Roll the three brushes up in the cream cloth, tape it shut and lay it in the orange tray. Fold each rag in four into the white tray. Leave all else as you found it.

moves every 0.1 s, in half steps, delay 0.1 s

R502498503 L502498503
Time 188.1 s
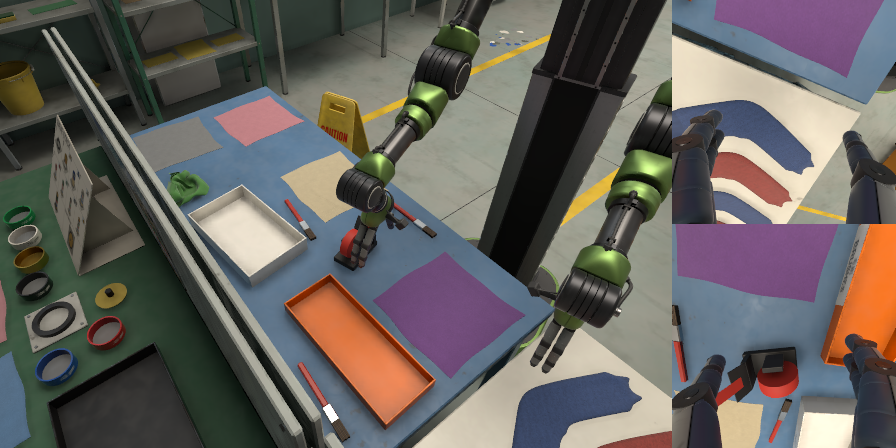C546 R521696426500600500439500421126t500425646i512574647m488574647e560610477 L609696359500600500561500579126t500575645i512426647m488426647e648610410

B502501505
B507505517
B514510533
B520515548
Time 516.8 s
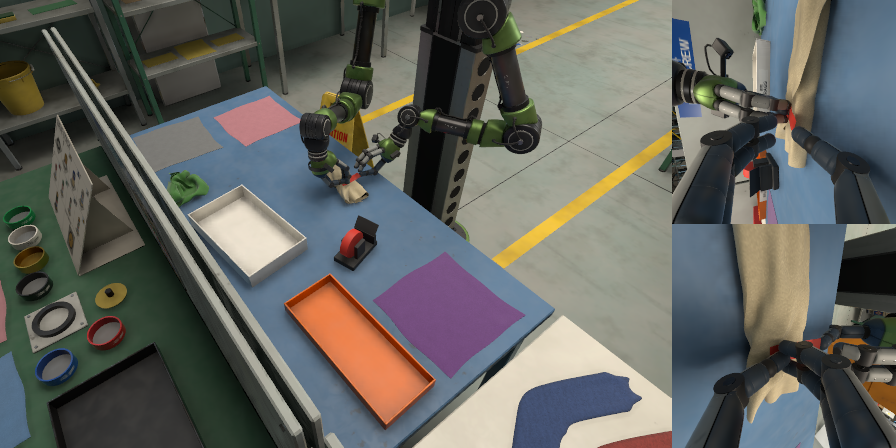C546 R502723519556580523563441550000t500498643i512503646m488503646e515685593 L517719527419532450527595517016t500517646i512484646m488484646e637680518

L499482503505500492500t500495498i500503499m500502499
L496482500506500491500t500496500i500503500m500503500
L488488496506500491500t500497499i500502500m500502500
L481494493506500491500t500495498i500504499m500504499
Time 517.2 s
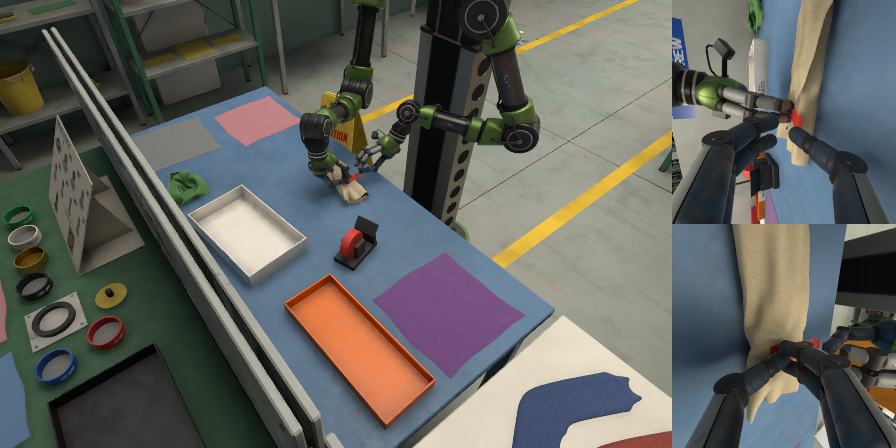C546 R502723519556580523563441550000t500498643i512503646m488503646e515685593 L517716527421537451531593520010t500513645i512486646m488486646e636680520

L479500490504500491500t500500501i500499500m500499500
L478502488505500492500t500497499i500502499m500502499
L479506490505500492500t500500502i500501501m500501501
L481510488505500492500t500496501i500503501m500503501
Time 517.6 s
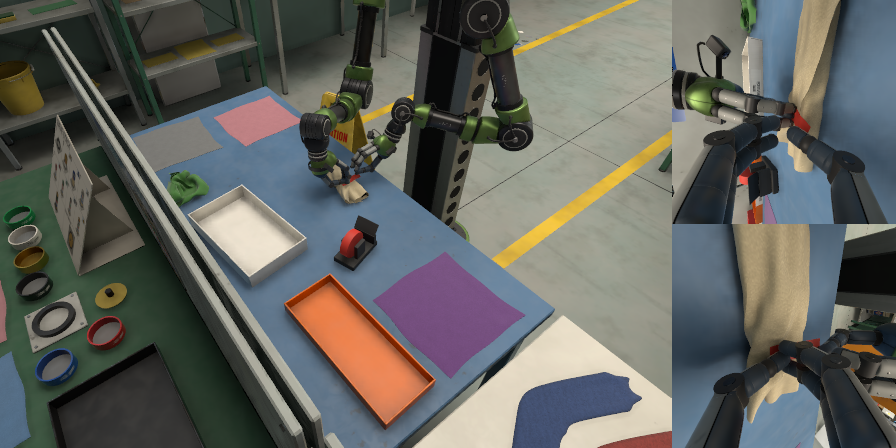C546 R502723519556580523563442550000t500498643i512503646m488503646e515685593 L514716525423542452535591522008t500512645i512487646m488487646e634682526

L483514492503500493500t500497501i500503501m500503501
L487514494501500494500t500495500i500505500m500505500
L491512496502500496500t500494500i500505500m500505500
L496508498i500505500m500505500
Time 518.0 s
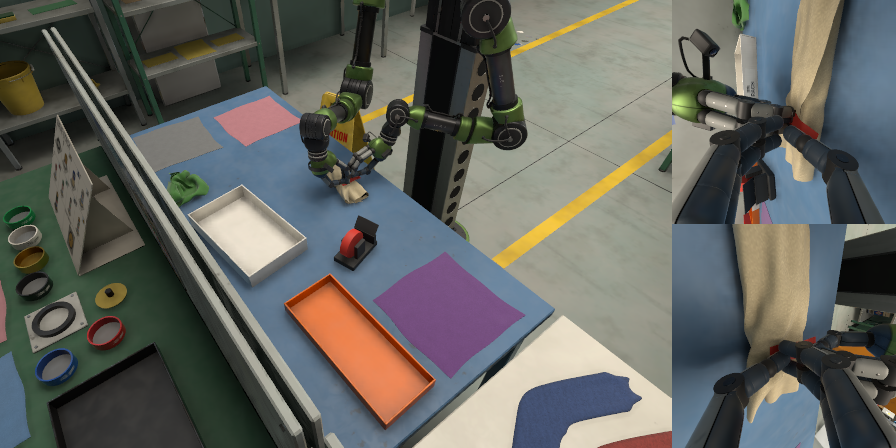C546 R502723519556580523563442551000t500498643i512503646m488503646e515685593 L511719523425546453539589524000t500507646i512492646m488492646e631684529

L497504499t500495500i500505500m500504500
Li500505500m500505500
Li500505500m500505500
Lt500494498i500503499m500503499
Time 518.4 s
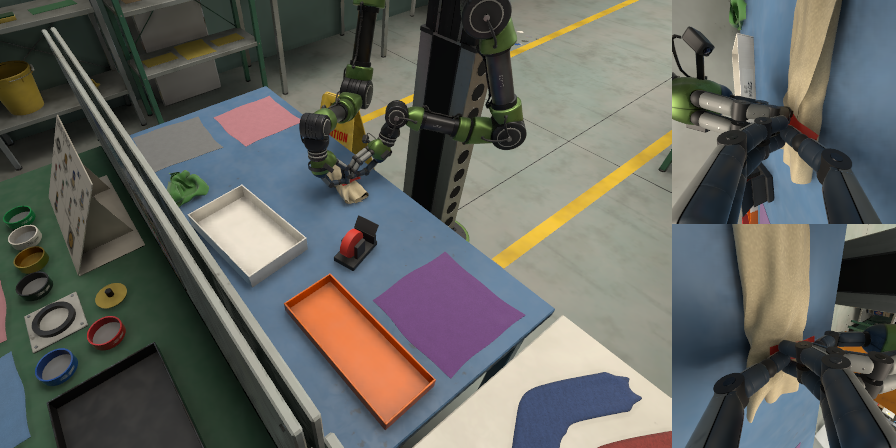C546 R502723519556580523563442551000t500498643i512503646m488503646e515685593 L510720523425547454540588525000t500505647i512496647m488496647e630684530

Lt500489495i500506497m500506497
Lt500485492i500510495m500510495
L501500502t500484492i500511495m500511495
L501502502t500485492m500511495
L501506502
L501506502
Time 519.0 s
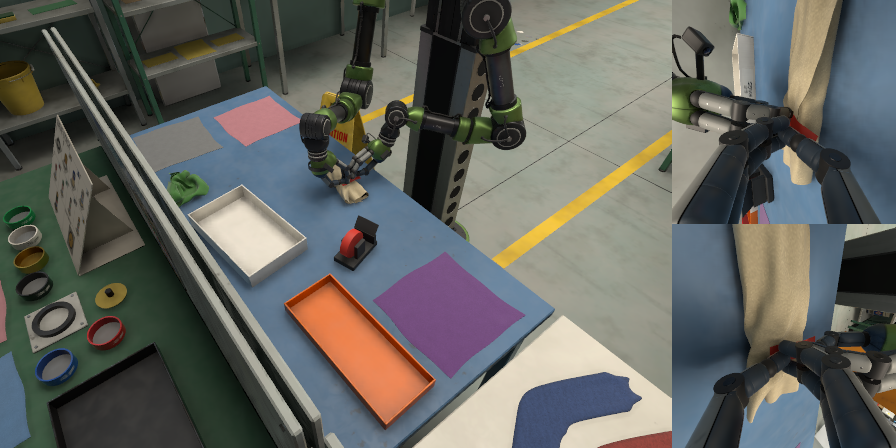C546 R502723519556580523563441551000t500498643i512503646m488503646e515685593 L510720523425547454540588525000t500502646i512497647m488497647e630685530

L501506502
L501506502
L501506502
L501506502
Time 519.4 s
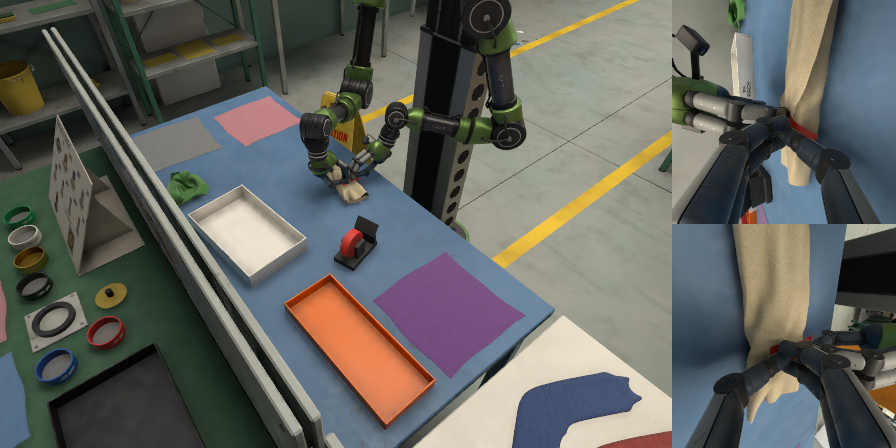C546 R502723519556580523563442551000t500498643i512503646m488503646e515685593 L510721523425547454540588525000t500502646i512497647m488497647e630684530

L501506502
L501508502
L501508502
L500508500t500487493
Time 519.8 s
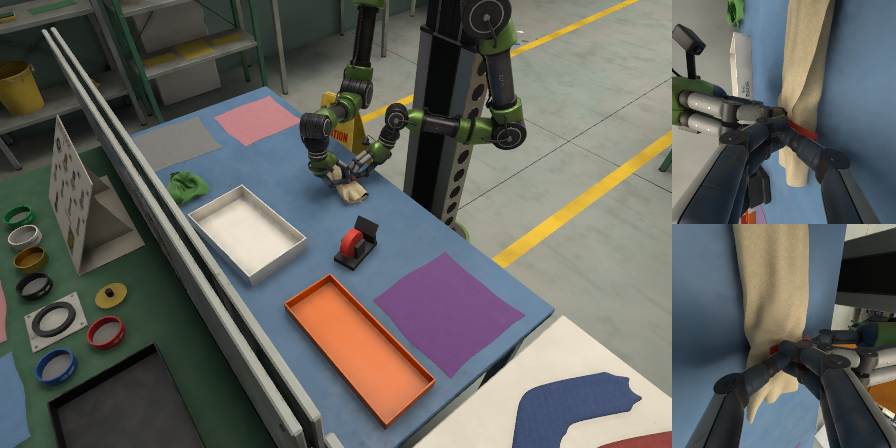C546 R502723519556580523563442551000t500498643i512503646m488503646e515685593 L510722523425547454540588525000t500501645i512497647m488497647e630684530

L500508500
R501500502 L501500502
L501498502
hold
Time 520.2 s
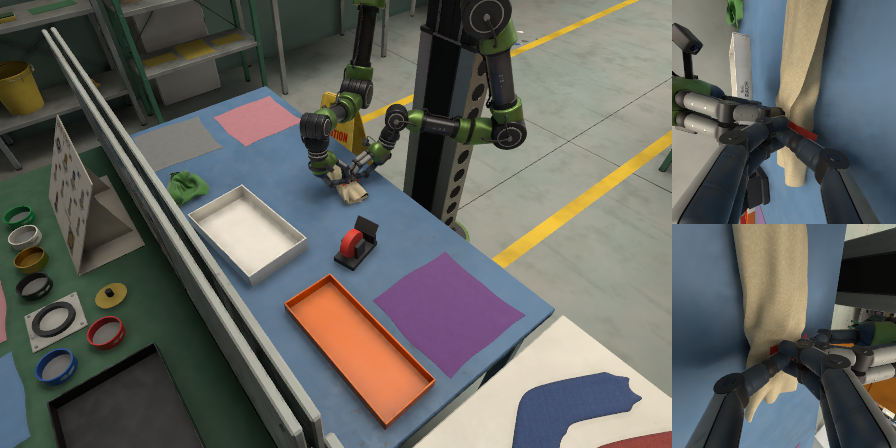C546 R503723519556580523564442551000t500498643i512503646m488503646e515685593 L510723523425547454539588525000t500500645i512497647m488496647e630684530

R501500502
hold
hold
hold
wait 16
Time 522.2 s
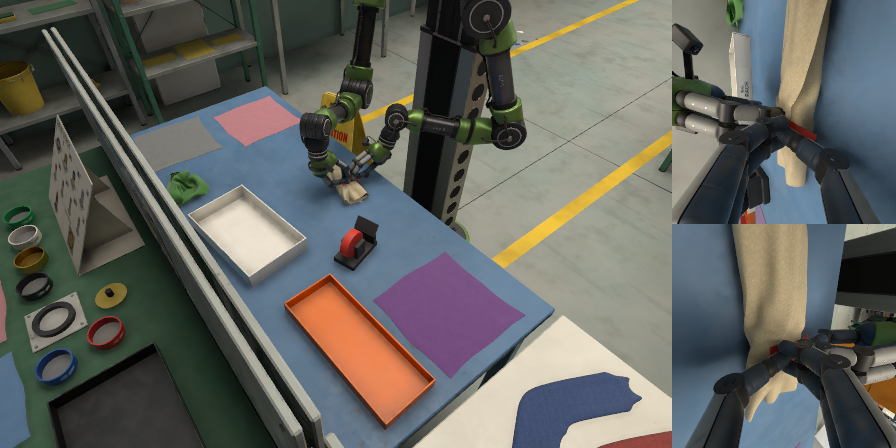C546 R502723519556580523563442550000t500498643i512503646m488503646e515685593 L510723523425547454540588525000t500501645i512497647m488497647e630684530

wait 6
L500502500
hold
L500504500
hold
L499504503
hold
hold
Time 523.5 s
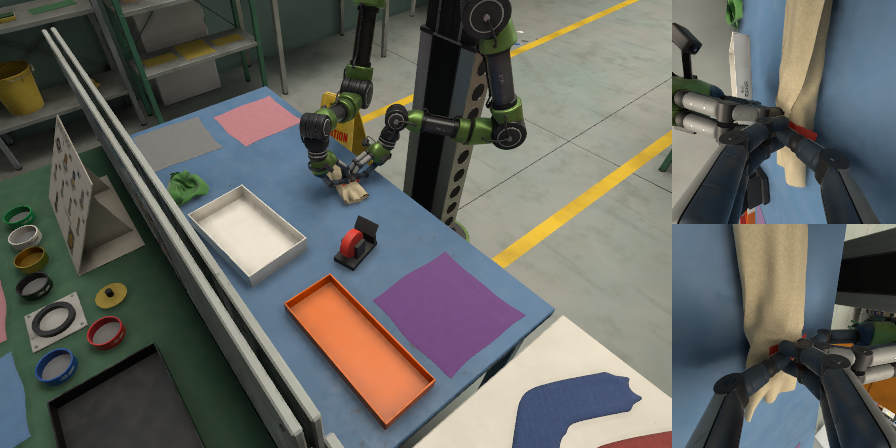C546 R502723519556580523564442551000t500498643i512503646m488503646e515685593 L510723523425547454540588525000t500500645i512497647m488496647e630684530

hold
L501502502
L501500502
L503496501501500497500
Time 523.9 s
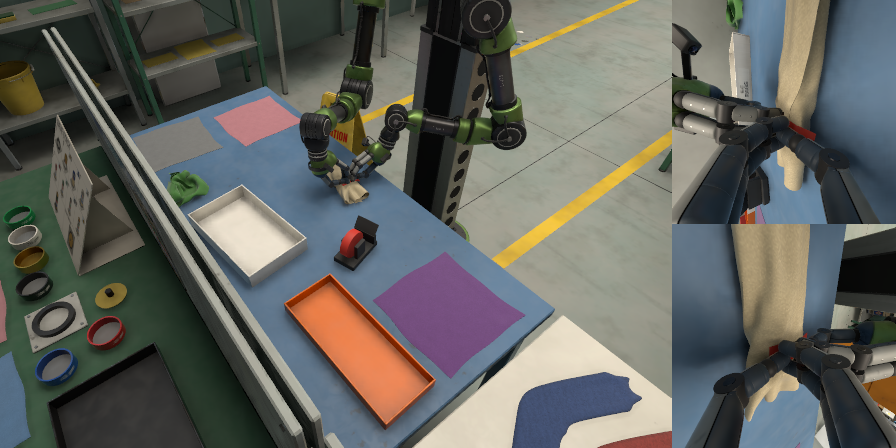C546 R502723519556580523563442550000t500498643i512503646m488503646e515685593 L510723523425547454540588525000t500500645i512497647m488496647e630684530

L503494501
L504490502502500496500
L505490504502500496500
L508490505501500494500t500493495i500507496m500507496
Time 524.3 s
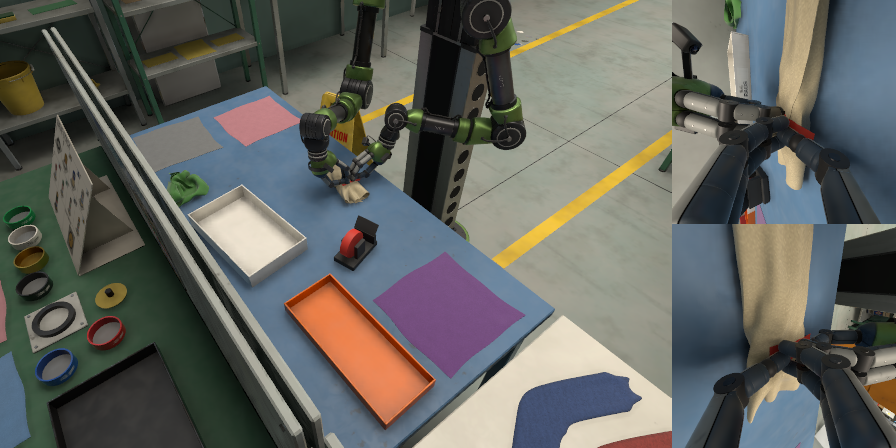C546 R502723519556580523563441550000t500498643i512503646m488503646e515685593 L511722523426548454541588525000t500501645i512497647m488497647e630685531

L509494506501500494500t500500498i500502498m500502498
L510496508503500493500t500510500i500493500m500493500
L510500508503500493500t500505500i500497500m500497500
L509502506503500493500t500508501i500492501m500493501
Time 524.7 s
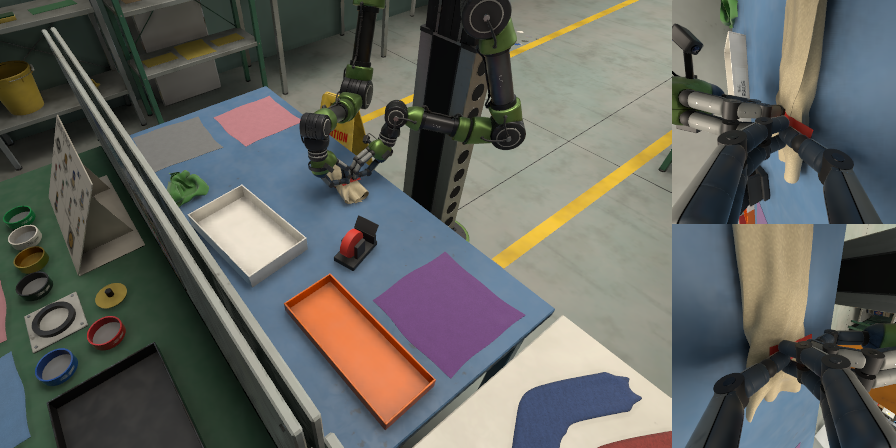C546 R502723519556580523563442550000t500498643i512503646m488503646e515685593 L512721524427551454543586526000t500503645i512497646m488497646e630685530

L509506506503500493500i500496500
L506508506506500494500t500505500i500495500m500495500
L505512504504500495500t500503500
L501512502504500495500
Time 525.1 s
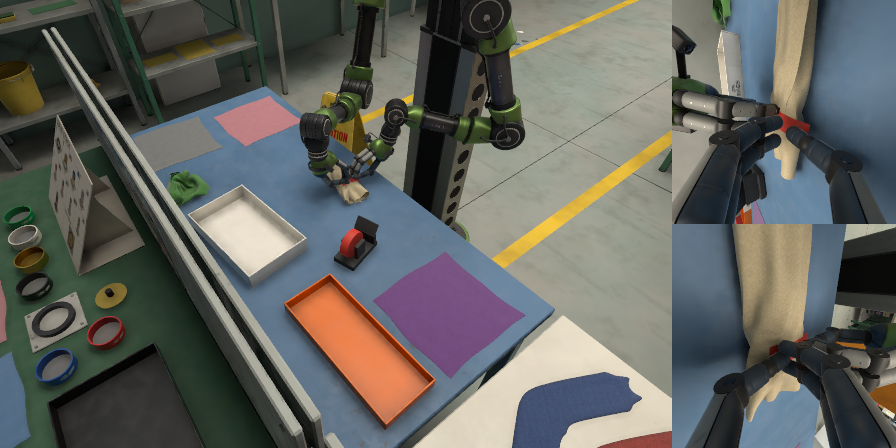C546 R502723519556580523563441550000t500498643i512503646m488503646e515685593 L513722525429555456547584529005t500511645i512490647m488490647e629685531

L500512500
L497510499
L494510499
L493508497
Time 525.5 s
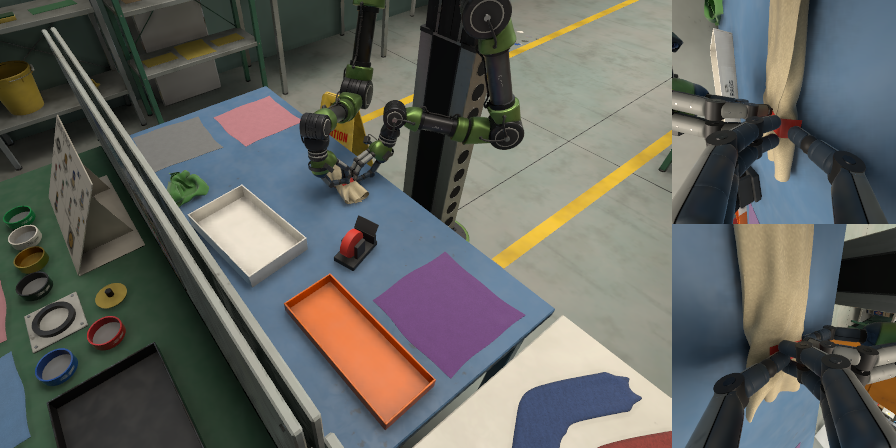C546 R502723519556580523563441550000t500498643i512503646m488503646e515685593 L513724525430557457549582530008t500513645i512488647m488488646e629685531

L493506497
L494502499
hold
L497500499
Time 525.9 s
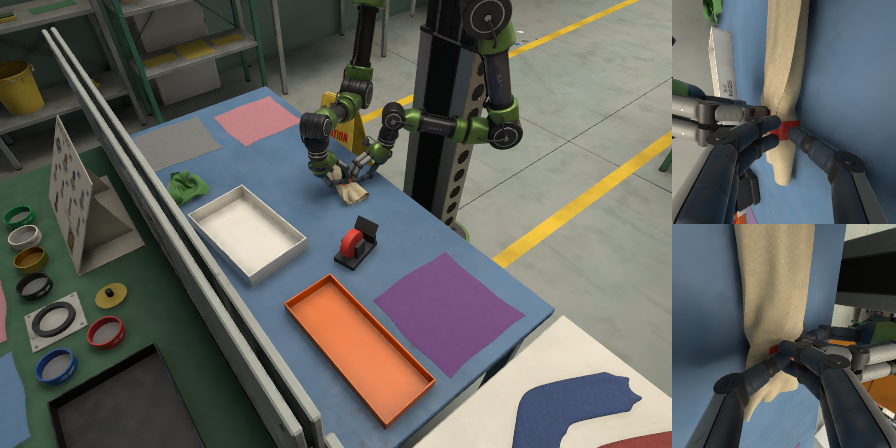C546 R502723519556580523564442551000t500498643i512503646m488503646e515685593 L512726524430557457549582530008t500513645i512488647m488488646e628685532

hold
hold
hold
hold
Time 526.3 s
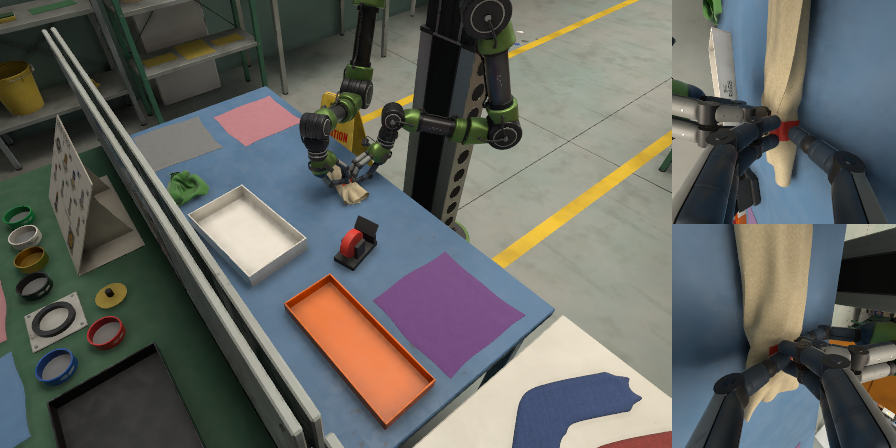C546 R502723519556580523564442551000t500498643i512503646m488503646e515685593 L512726524430557457549582530008t500513645i512488646m488488646e627686532

hold
R500498504 L507486500501504497500t500503500i500497500m500497500
R500494504t500508496 L515470498501508497500t500505500i500495500m500495501
R497486507498500504500t500504498i500495498m500495498 L520456494502512496500i500495500
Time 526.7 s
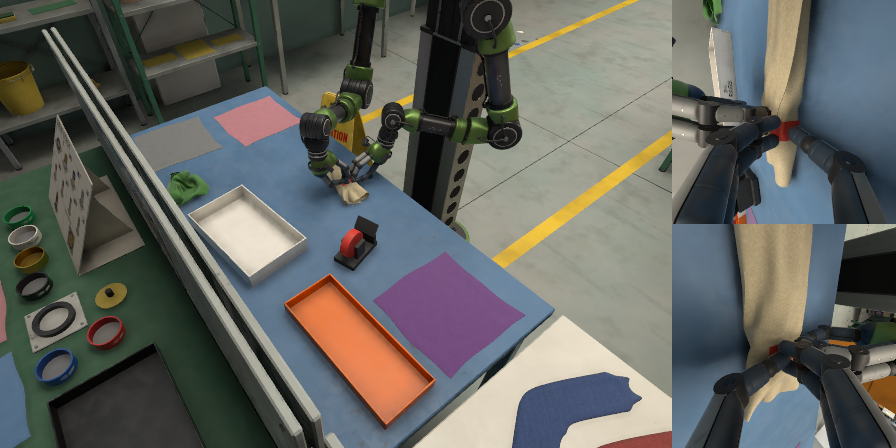C546 R502723519556580523564442551000t500498643i512503646m488503646e515685593 L512725524430557457549582530008t500513645i512488646m488488646e628686532

R495478510497500507500t500498500i500501499m500501499 L521450492502516496500t500504500i500496500m500496500
R492472514496502509500t500488502i500510501m500510501 L519448488503518493500t500503500i500497500m500497500
R490472518495502510500t500493502i500506501m500506501 L515450486501522494500t500504500i500496500m500496499
R488474522492502514500t500487502i500512501m500512501 L509464485497528495500m500497500
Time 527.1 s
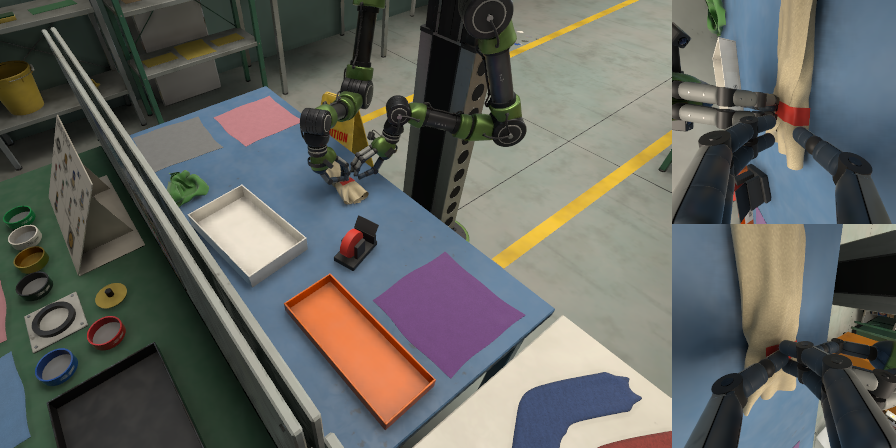C546 R502721520554582522565444551000t500496644i512504646m488504646e516686594 L515719523429560463553580527018t500518645i512483646m488483647e631684535

R486478526492502517500t500496500i500505500m500505500 L506480487490536499500t500503500i500496500m500496500
R487480527490502518500t500491500i500510500m500510500 L502492489487540501500t500502500
R486484530491502520500t500497500i500503500m500503500 L502496492485544502500t500503500i500497500m500497500
R486486530491502520500t500492500i500508500m500508500 L502496492484544501500
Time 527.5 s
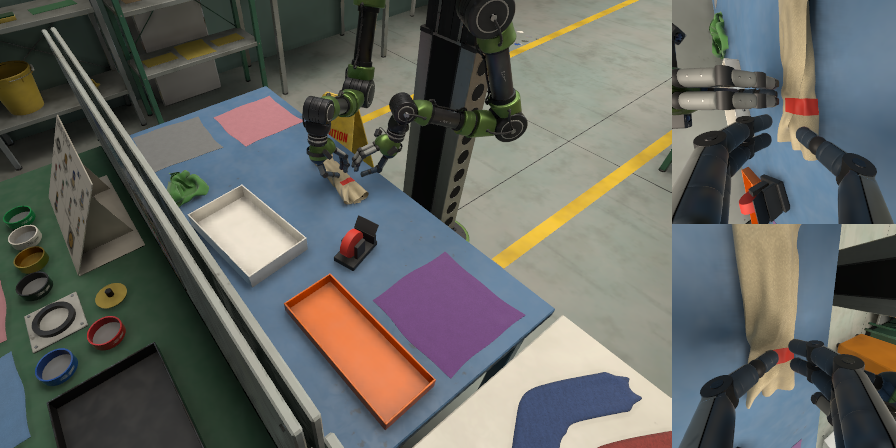C546 R499716523547587517570452552011t500485645i512513646m488513647e518687599 L516713520425561475559579515026t500522645i512479647m488479647e632684540

R486486530491502520500t500496500i500503500m500504500 L501496490482544502500t500503500i500497500m500497500
R488488529490502518500t500492500i500508500m500508500 L501496490482544502500
R489490531492502517500t500497500i500504500m500504500 L501496490482544502500t500503500i500497500m500496500
R489492531492502517500t500493500i500508500m500507500 L500496493483542499500
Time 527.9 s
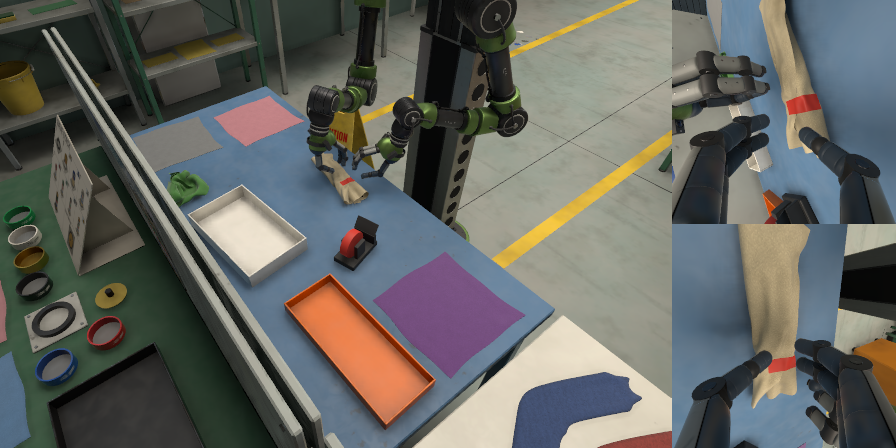C546 R496714528536593511576464554026t500478646i512521647m488521647e520689605 L516712519419558492559580489033t500525646i512476647m488476647e633683546

R488494529492502517500t500497500i500504500m500503500 L500496493483542499500t500503500i500497500m500497500
R489496531492500517500t500493500i500507500m500507500 L500496493480542498500m500498500
R489496528494500516500t500497500i500503500m500504500 L499496491480544498500t500503500i500497500m500497500
R490496530494502516500t500493500i500507500m500508500 L497496492480544498500
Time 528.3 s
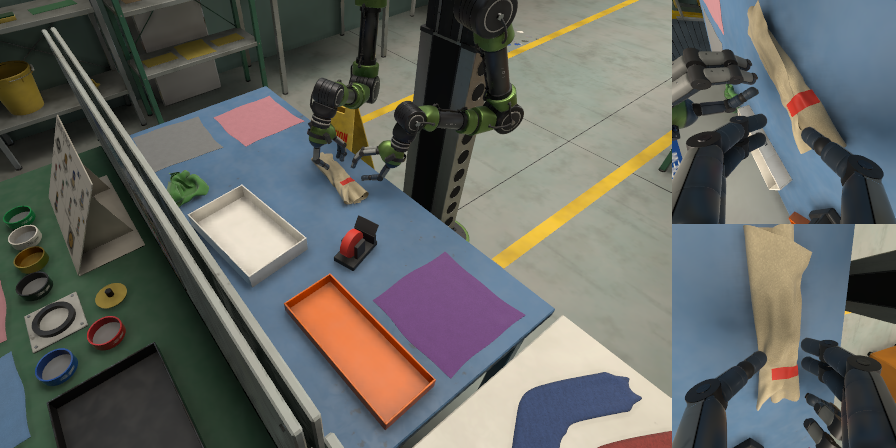C546 R493713533526596506580475555038t500472646i512527647m488527647e523690612 L516712517419558507553578467039t500528646i512473647m488473647e630683550

R489496528492502514500t500497500i500503500m500503500 L497496492480542498500t500503500i500497500m500497500
R490498530492502514500t500493500i500507500m500507500 L497496492480542498500
R489498528492502514500t500497500i500503500m500503500 L497496492479542497500t500503500i500497500m500497500
R489498531492502517500t500493500i500507500m500507500 L497496492479542497500
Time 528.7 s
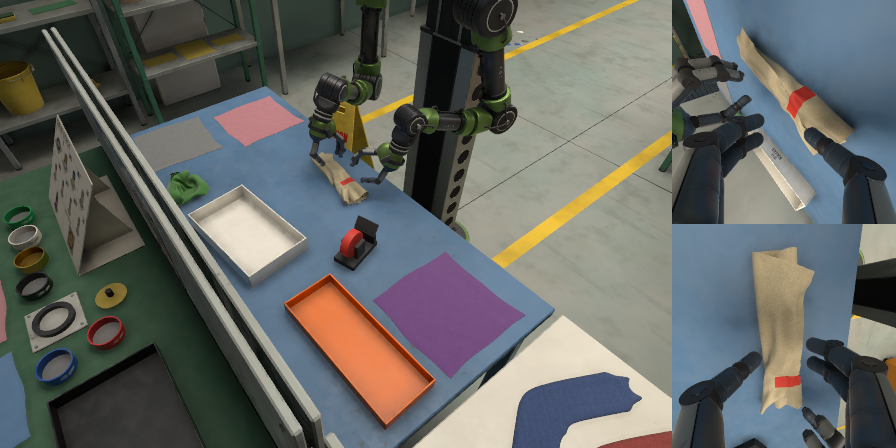C546 R492713537519598502582483555048t500467646i512532647m488532647e526691619 L516711516423561519544573448044t500531646i512470647m488470647e626685552

R488496529492502517500t500497500i500504500m500503500 L498496494479542497500t500503500i500496500m500497500
R491498527494500516500t500493500i500507500m500507500 L497496495479540497500i500497500
R492496524494500513500t500497500i500504500m500504500 L497496495478540495500t500504500i500496500m500497500
R495498518496500509500t500495500i500504500m500505500 L497498495477540493500t500503500m500497500
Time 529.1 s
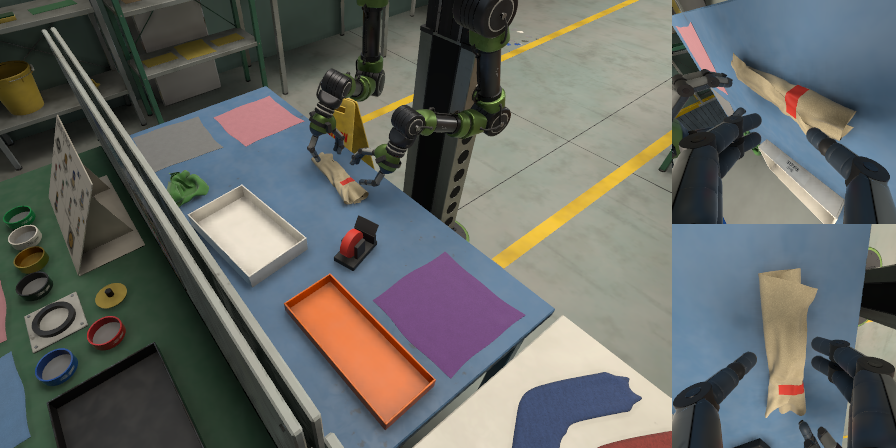C546 R489712542509600496584495555061t500460646i512539647m488538647e529691626 L515711515431566531528564428050t500534646i512467647m488467647e621687551

R496498512497500507500 L496498493477540493500t500504500i500497500m500496500
Rt500498500i500502500 L495498496477540493500t500502500
R500500504 L495498496475540494500t500503500i500497500m500497500
L495498496475540494500
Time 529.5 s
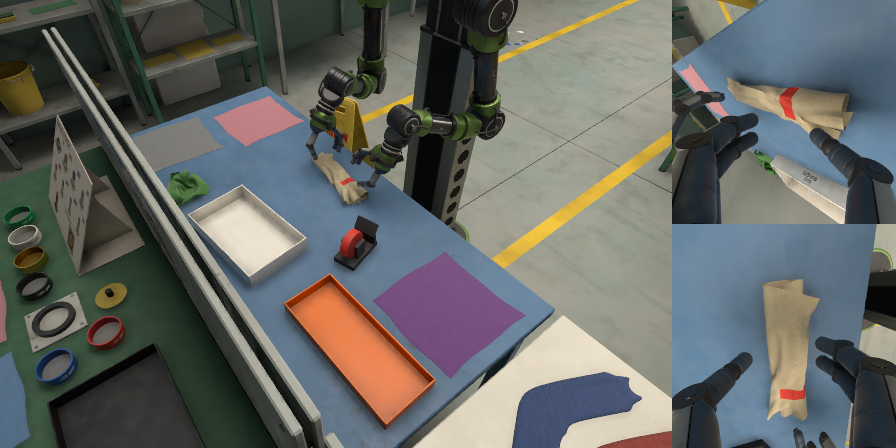C546 R488712544504600495584499555069t500456646i512542647m488542647e531691630 L515711514441572536514554417056t500537646i512464647m488464647e617688548

L493498497477540493500t500503500i500497500m500497500
L494498499477540493500
L494498499476540492500t500503500i500497500m500496500
L494498499474538493500i500497500
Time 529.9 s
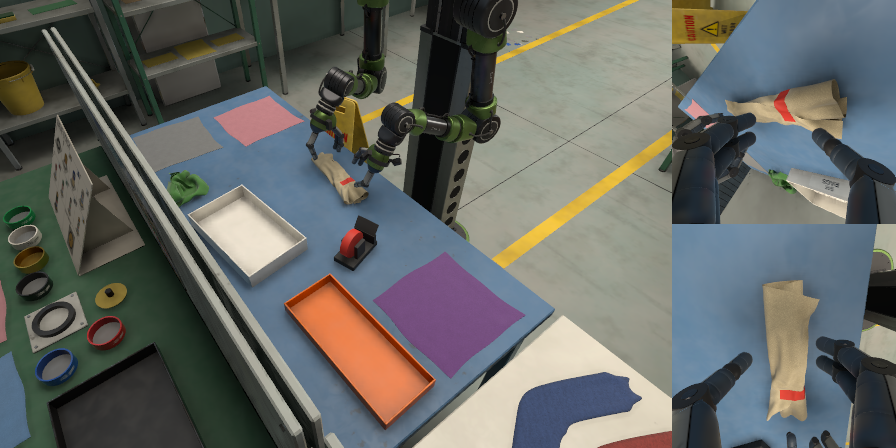C546 R488712545504600494584500555070t500456646i512543647m488543647e531691630 L514711513454580539492540408062t500540646i512461647m488461647e612689545

L494498499473538491500t500503500i500496500m500496500
L493498500475538490500
L494500502475538490500t500503500i500497500m500497500
L494500502475538490500
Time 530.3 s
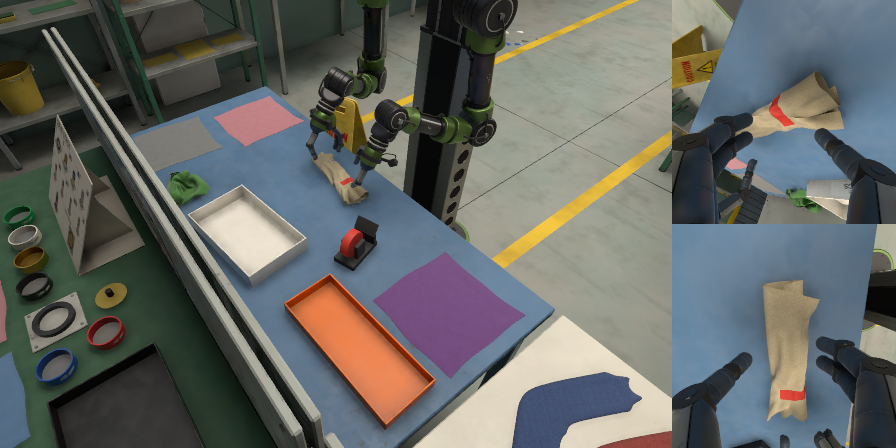C546 R488712545504600494584500555070t500456646i512543647m488543647e531691630 L513711513467588535473526408068t500543646i512458647m488458647e609690542

L494500502473536491500t500504500i500497500m500497500
L494500502473536491500t500503500
Rt500499500i500502500m500501500 L492500503472536489500t500503500i500496500m500497500
R503500498 L492500503474536488500t500502500
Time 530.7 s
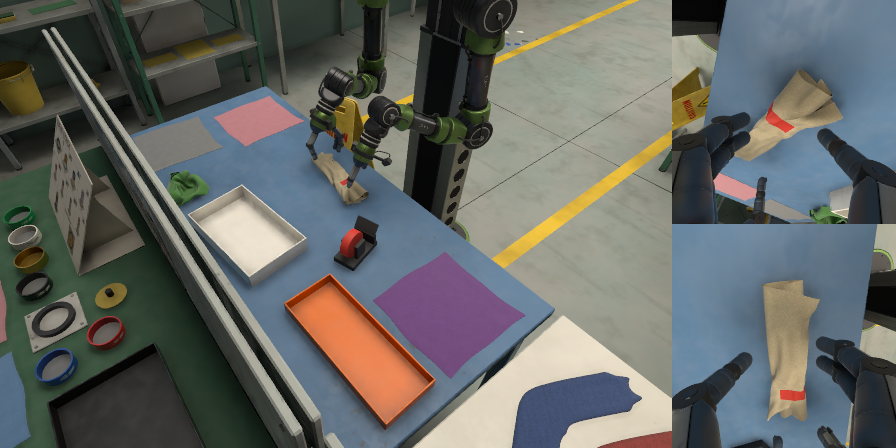C546 R488712545504600495584500555070t500456646i512543647m488543647e531691630 L512711513480594526454515413074t500546646i512455647m488455647e606691540

R507502496504500502500t500497500i500503500m500503500 L492500503473536487500t500503500i500497500m500497500
R509504492i500502500m500502500 L492500503474534488500
R511504491505500504500t500497500i500502500m500503500 L494500502474532488500t500503500i500498500m500497500
R511506491505500504500i500502500 L495502503476528489500
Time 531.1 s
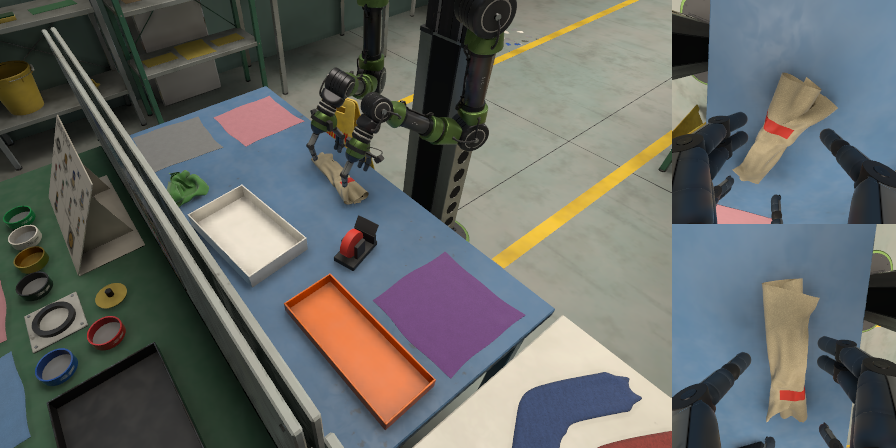C546 R488712544503600496584500555074t500454646i512545647m488545647e531691629 L511712513492599514437505423080t500549646i512452647m488452647e603691538

R510504494505500504500t500498500i500503500m500503500 L495502503480524491500t500501500
R510504494504500502500t500498500 L495502503487518494500i500499500
R510504494504500502500 L494500502491512496500
hold
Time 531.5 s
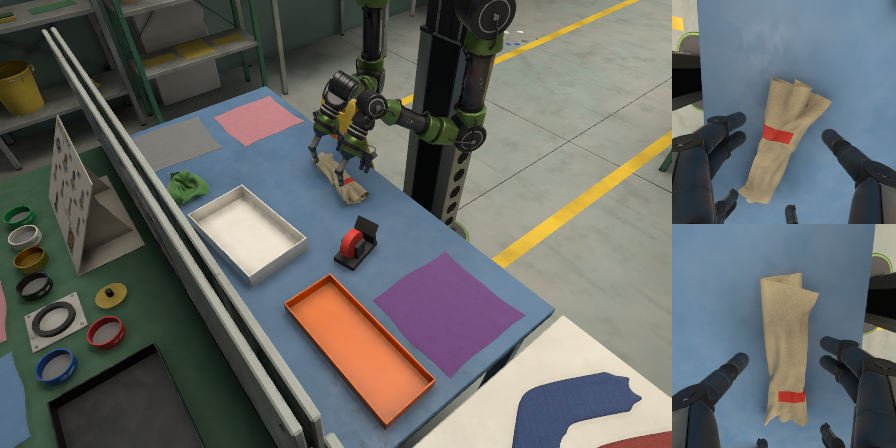C546 R490713543501600498584500555078t500452646i512547647m488547647e530691628 L510712513498600503427501432083t500551646i512451647m488451647e601691537

L498500501
R502500499
hold
hold
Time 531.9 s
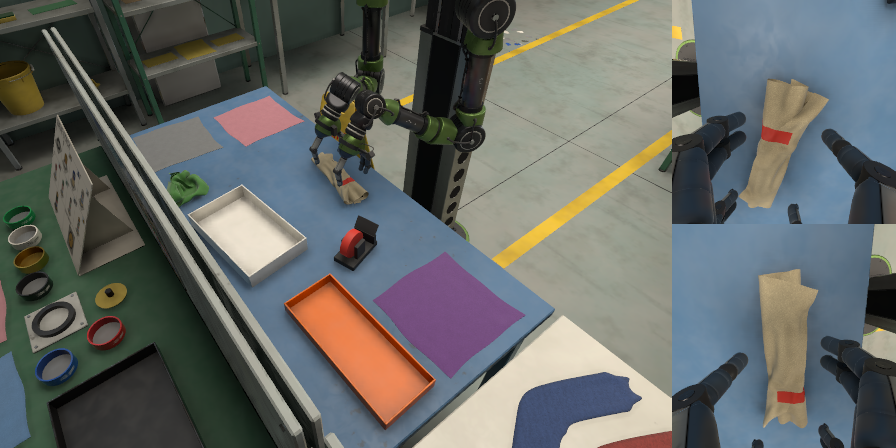C546 R491714542500600500584500555080t500451646i512548647m488548647e530691627 L509712513500600500424500435083t500551646i512451647m488451647e600691537

R501502502 L501502502i500499500
R501504502 L500506500t500501500m500499500
R501512502t500504500i500497500m500497500 L498514501500502500500
R503518501501502502500t500501500i500499500m500499500 L496520500500504500500t500502500i500498500m500498500
R503524501t500504500i500497500m500497500 L494526502500506500500
